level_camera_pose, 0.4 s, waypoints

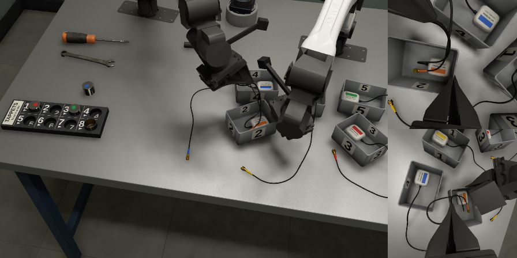R 131 734 744, 48 87 -10, 40 -32 -86, 0. L 194 802 692, -10 97 24, 93 0 37, 2. Camera 851, -1 78 63, 100 1 0
R533683436548587490540468414000 L548701423490597524593500537002

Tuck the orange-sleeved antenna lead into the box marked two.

R533685432555582484548453426000 L548701423490597524593500537000
